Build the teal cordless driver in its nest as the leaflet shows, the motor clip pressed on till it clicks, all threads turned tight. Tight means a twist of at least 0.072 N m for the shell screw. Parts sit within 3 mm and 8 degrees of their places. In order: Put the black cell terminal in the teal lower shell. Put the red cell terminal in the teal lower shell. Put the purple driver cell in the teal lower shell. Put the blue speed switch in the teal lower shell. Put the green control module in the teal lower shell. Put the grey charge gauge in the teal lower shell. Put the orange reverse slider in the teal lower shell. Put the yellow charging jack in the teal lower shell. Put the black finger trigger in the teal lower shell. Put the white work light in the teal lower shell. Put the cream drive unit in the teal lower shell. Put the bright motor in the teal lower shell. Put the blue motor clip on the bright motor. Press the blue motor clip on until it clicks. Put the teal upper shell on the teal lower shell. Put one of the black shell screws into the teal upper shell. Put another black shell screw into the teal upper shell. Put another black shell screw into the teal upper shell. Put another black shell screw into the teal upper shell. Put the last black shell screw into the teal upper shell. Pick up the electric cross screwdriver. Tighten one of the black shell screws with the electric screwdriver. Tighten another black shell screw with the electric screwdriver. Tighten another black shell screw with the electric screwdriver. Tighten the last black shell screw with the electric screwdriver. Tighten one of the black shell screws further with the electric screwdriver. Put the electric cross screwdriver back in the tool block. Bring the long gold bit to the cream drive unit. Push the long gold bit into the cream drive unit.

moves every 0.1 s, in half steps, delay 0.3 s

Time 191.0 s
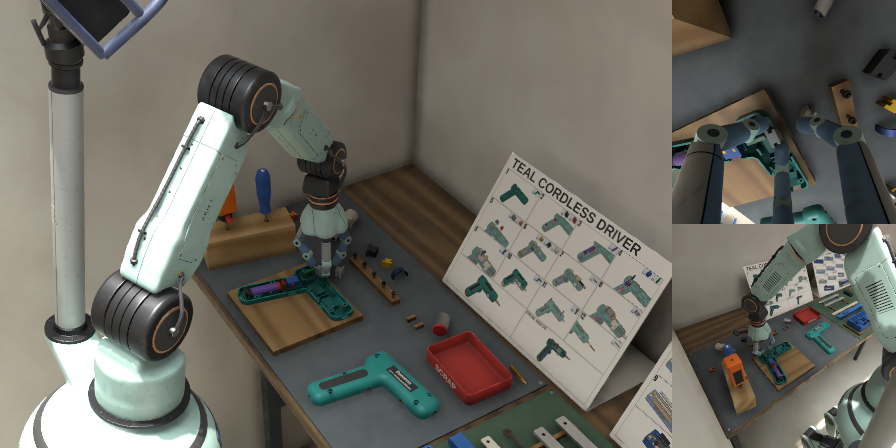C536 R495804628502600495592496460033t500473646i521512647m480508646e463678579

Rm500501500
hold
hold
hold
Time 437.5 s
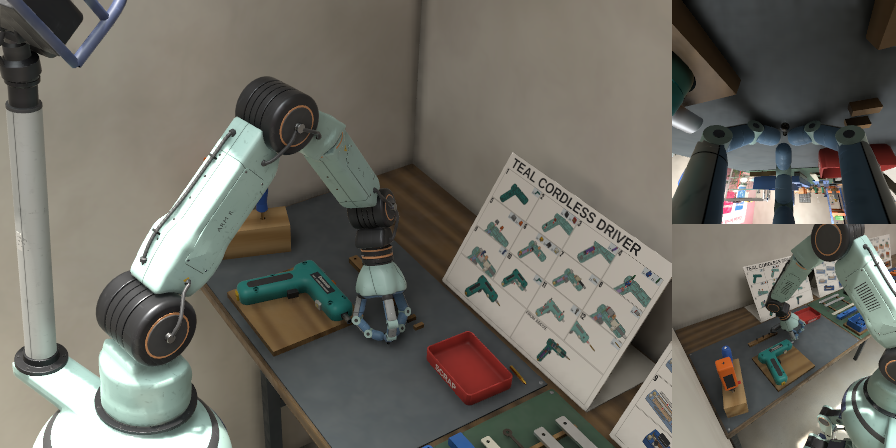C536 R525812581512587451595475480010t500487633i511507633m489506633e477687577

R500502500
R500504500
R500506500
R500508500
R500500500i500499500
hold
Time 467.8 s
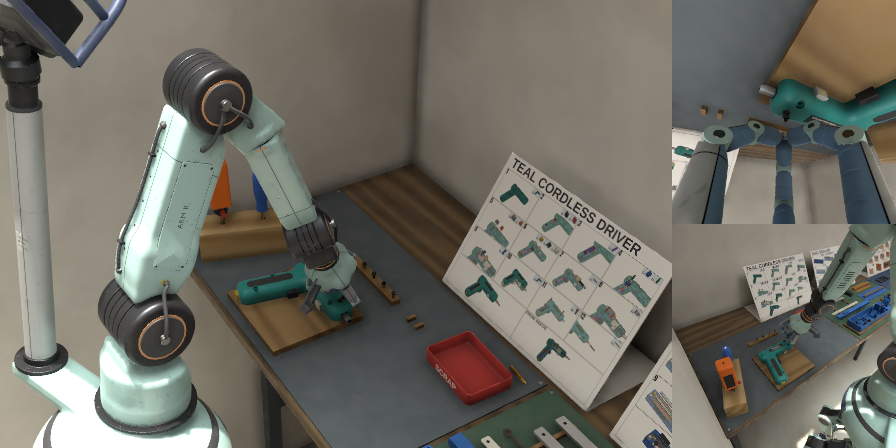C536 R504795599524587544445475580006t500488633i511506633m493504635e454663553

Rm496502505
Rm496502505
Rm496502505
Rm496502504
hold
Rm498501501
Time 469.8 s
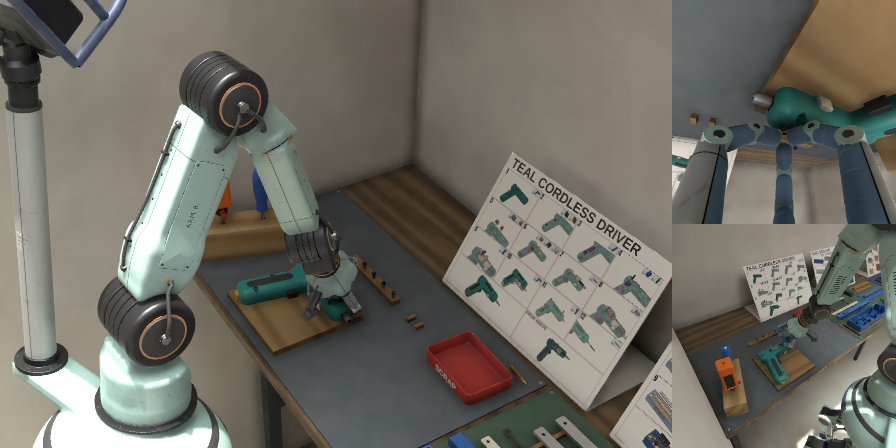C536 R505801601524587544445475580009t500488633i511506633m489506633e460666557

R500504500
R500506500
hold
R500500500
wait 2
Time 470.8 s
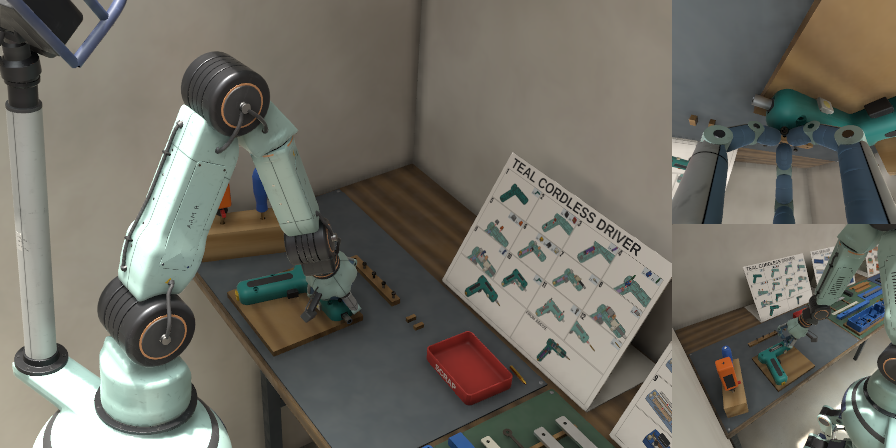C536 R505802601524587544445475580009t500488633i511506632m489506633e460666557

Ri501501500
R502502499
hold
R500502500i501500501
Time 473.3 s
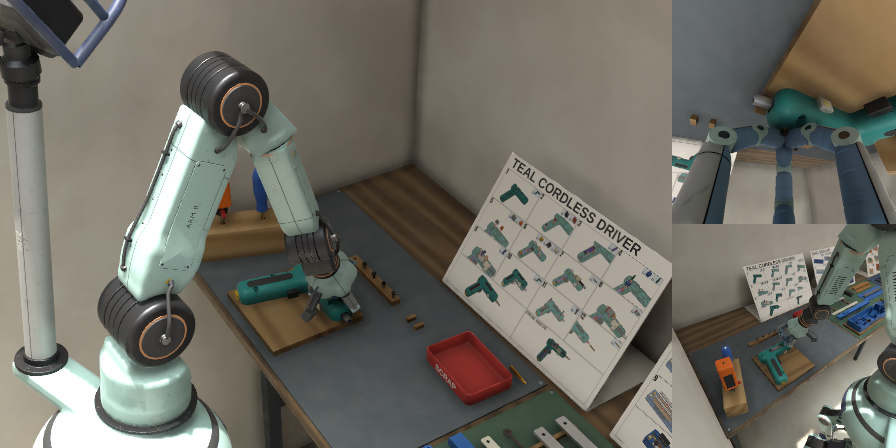C536 R505801601524587544445475580001t500492632i507505632m493504632e460666557

R500484500
R500486500
R500488500
R500492500
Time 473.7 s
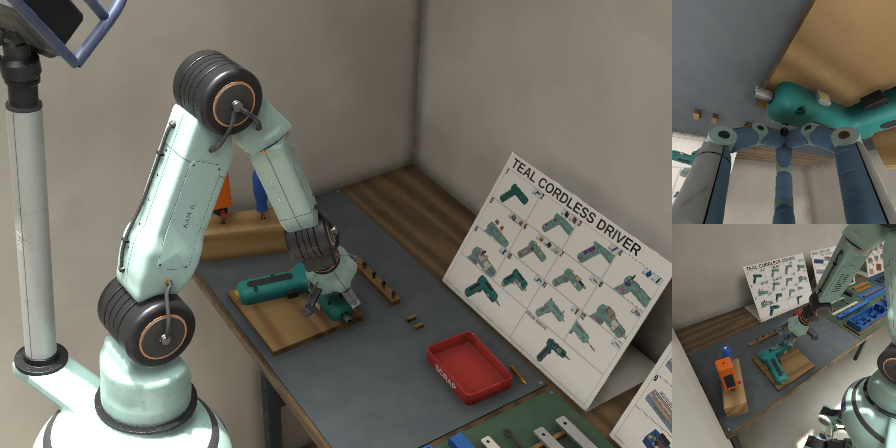C536 R505798601524587544445475580001t500492632i507505632m493504632e457665555

R500496500
R501498502
hold
R500500500
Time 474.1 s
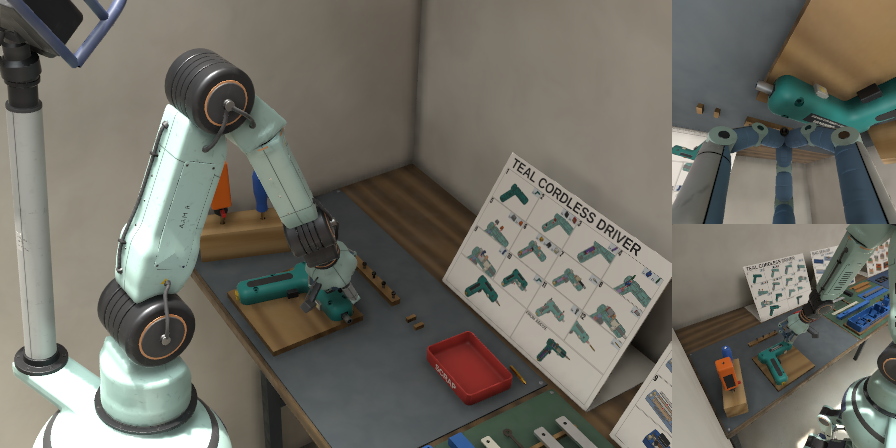C536 R505796601524587544445475580001t500492632i507505632m493504632e455663554

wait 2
R500500500497500499500
R500500500496500495500
R501498502492502490500
R501498502489504487500
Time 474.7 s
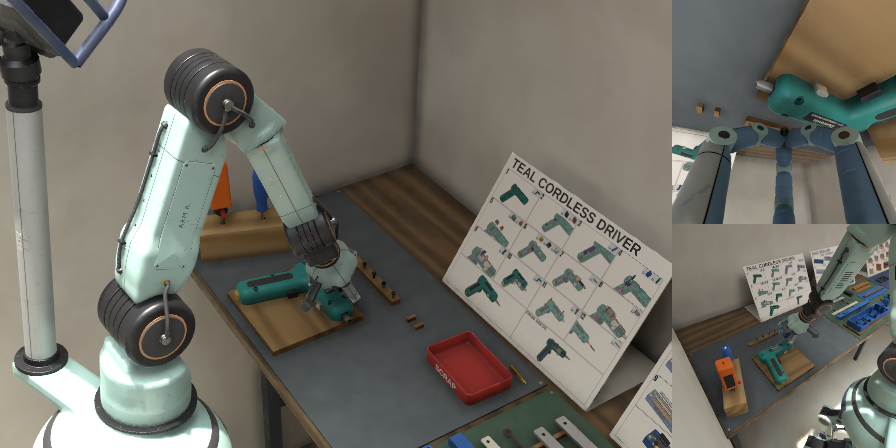C536 R505795601524587544445475580001t500492632i507505632m493504632e455663553

R499498503489506487500t500501500i497498498
R498500501489504489500
R497502499491502493500
R497502499492502497500
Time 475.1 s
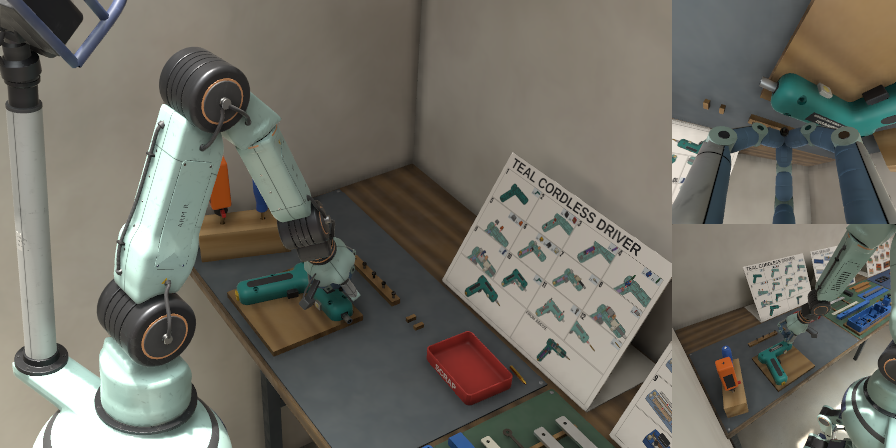C536 R505795601530587538445483582001t500492632i507505632m493504632e453663554

R500500500494502502500
R502500499492502507500
R503498501486500514500
R501498504483500522500
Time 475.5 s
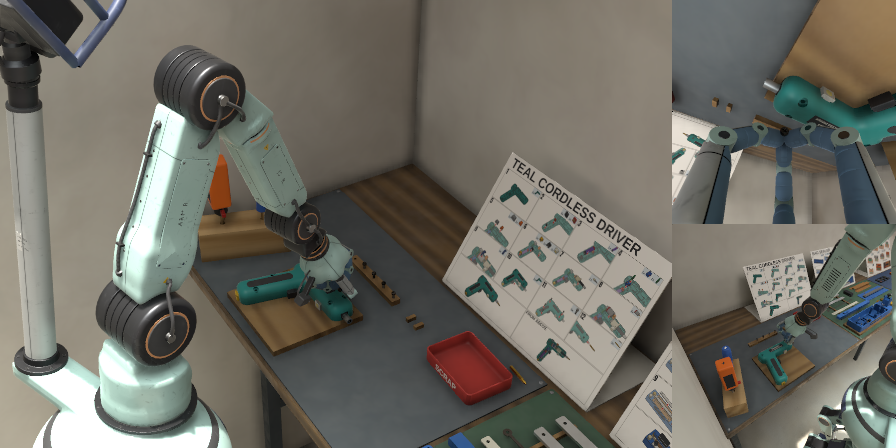C536 R505795601536588532446492584001t500491633i507505632m493504632e451663555

R503498503478500526500
R503498503475500529500
R503496503474500532500
R503498503475502531500
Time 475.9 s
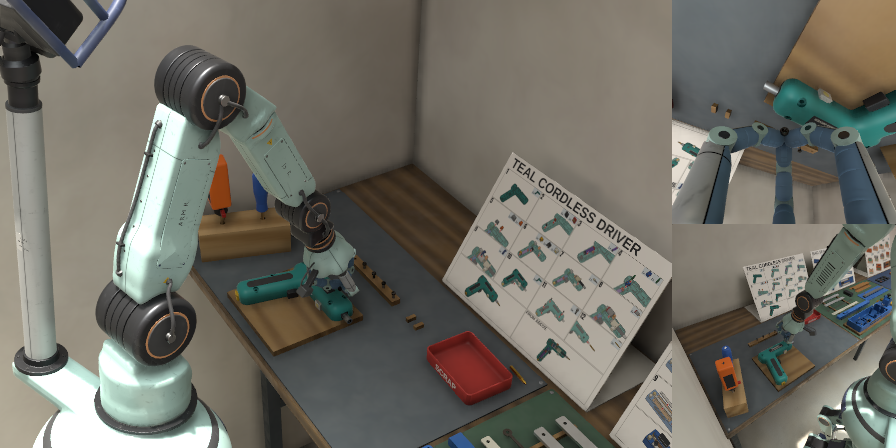C536 R505795601527594523448494585001t500491633i507505632m493504632e452663556

R503500503477506530500
R503502503477512530500
R503502503479516529500
R503502503481518529500
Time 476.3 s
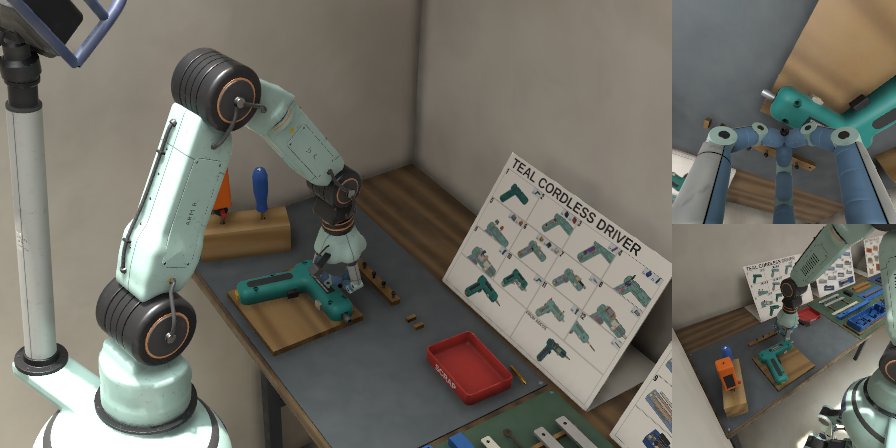C536 R505795601505600504449499586001t500491633i507505632m493504632e458667560

R505502502478518528500
R505504502478518528500
R505504502478518526500
R503504501475518524500
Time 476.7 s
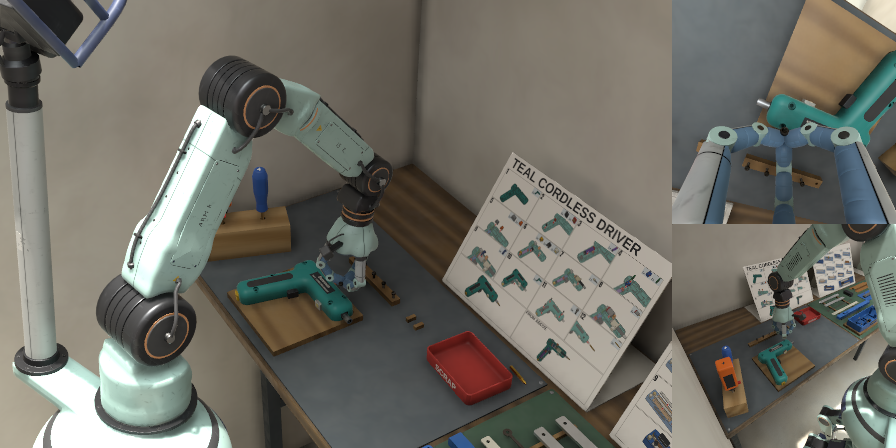C536 R505795601483598490459502591001t500491633i507505632m493504632e467674567

R503504501475518524500
R503504503475518524500
R505504502473516523500
R505504502471516524500
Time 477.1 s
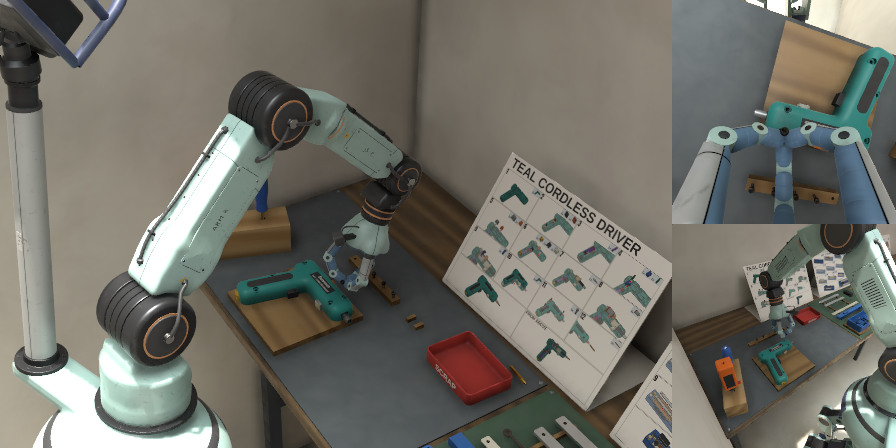C536 R505795601462589477471512595001t500491633i507505632m493504632e476684574

R503506503473514523500
R503510501474512521500
R502514499480508514500
R500518500488506509500
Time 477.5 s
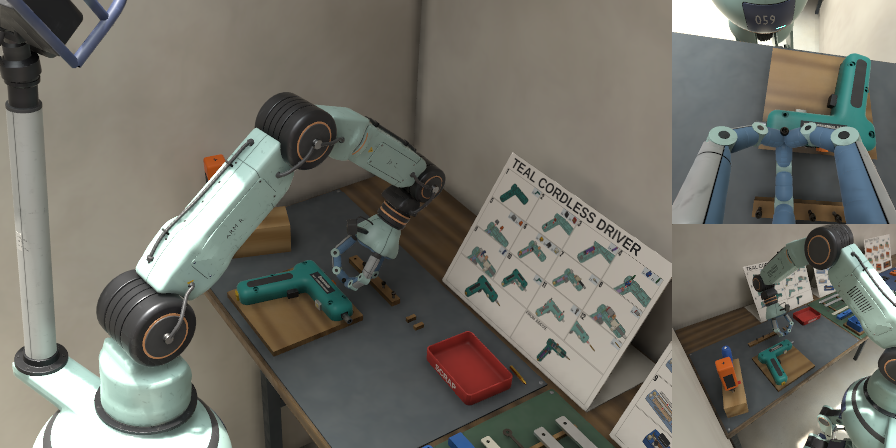C536 R506795601443575466479527594001t500491633i507505632m493504632e485697580

R500516500
R500510500
R500504500500500500500
R500502500
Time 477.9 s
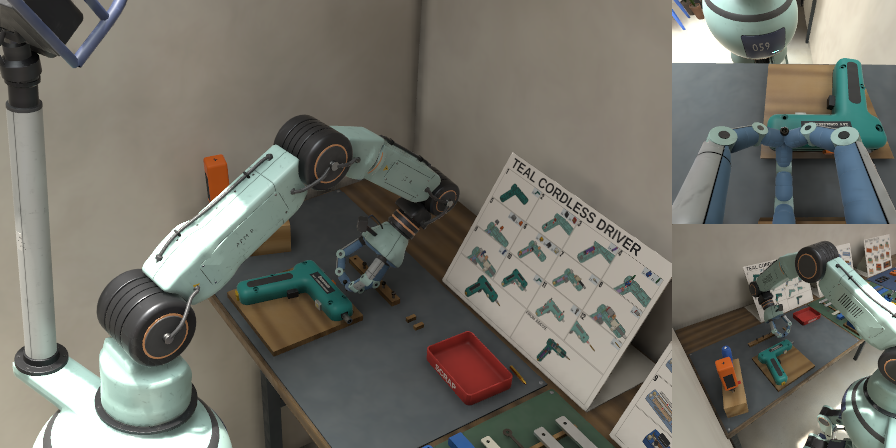C536 R506798602433562460482539590001t500491633i507505632m493504632e491709583

hold
hold
hold
R500502500
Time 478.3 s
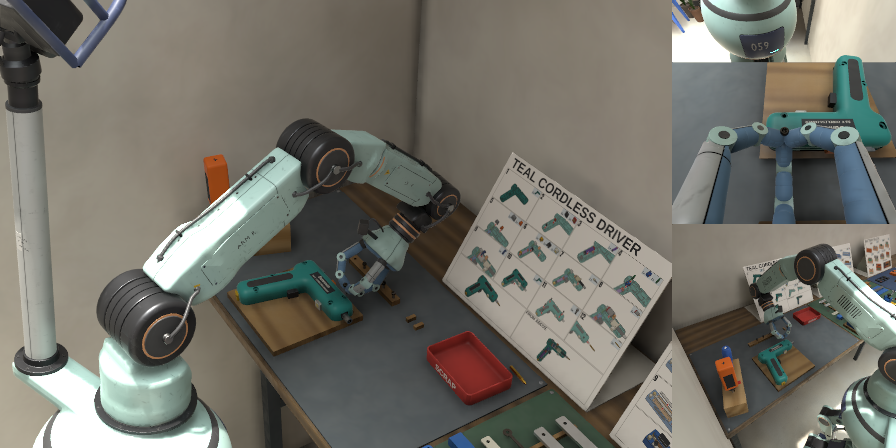C536 R506799601432562460482539590001t500491633i507505632m493504632e492710584

R500504500
R500504500
R500504500
R500504500
R500504500
hold
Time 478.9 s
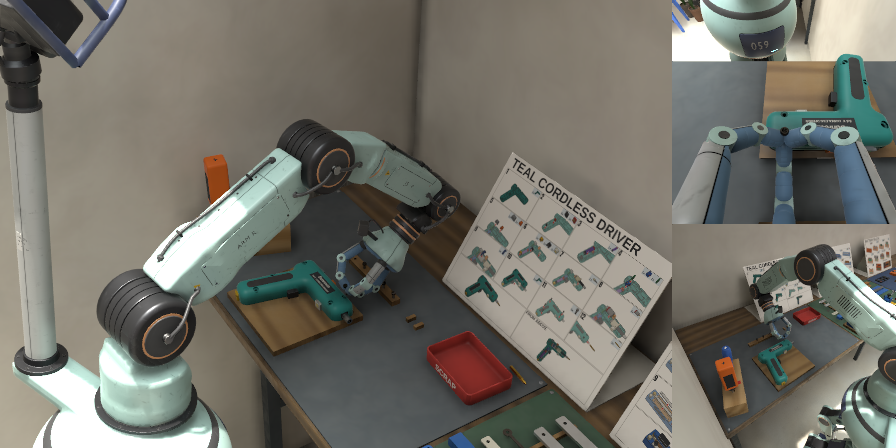C536 R506800601432562460482539590001t500491633i507505632m493504632e492710584

R500502500i497497497
hold
hold
hold
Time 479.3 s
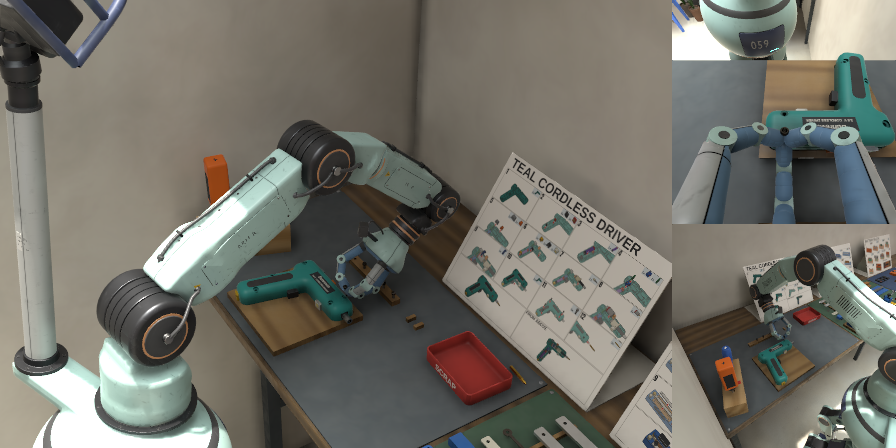C536 R506801601432562460482539590001t500491633i507505632m493504632e492711584

R497500499
hold
hold
hold
hold
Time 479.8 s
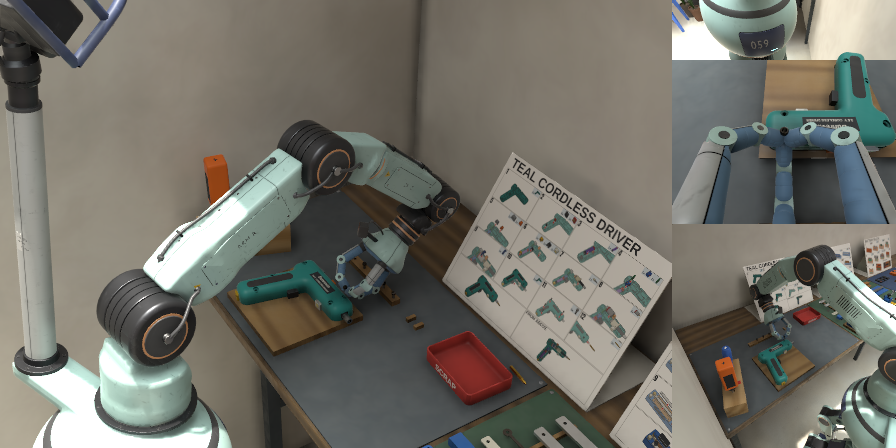C536 R506801601432562460482539590001t500491633i507505632m493504632e492711584

hold
hold
R499500498
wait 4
R498500501
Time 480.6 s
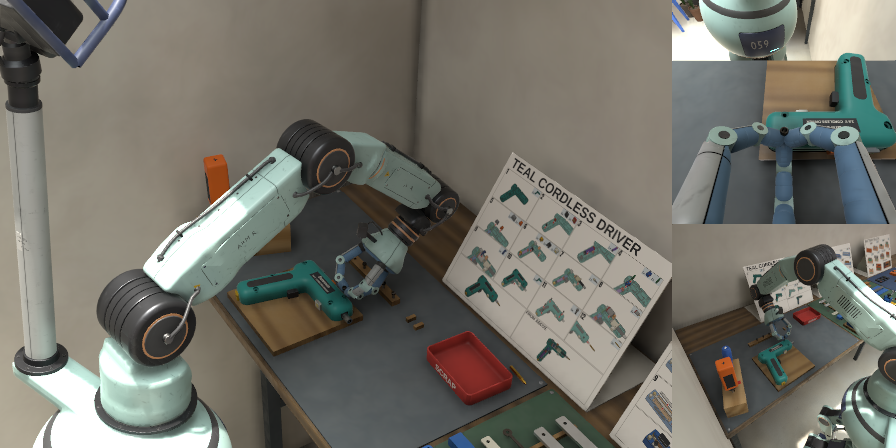C536 R505801601432562460482539590001t500491633i507505632m493504632e492710584

hold
hold
hold
hold
R499498498
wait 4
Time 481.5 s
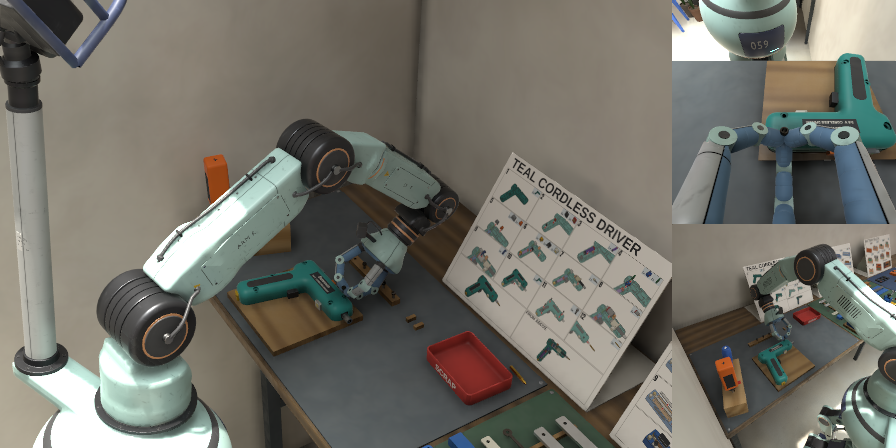C536 R505801601432562460482539590001t500491633i507505632m493504632e492710584

hold
hold
R497502499
hold
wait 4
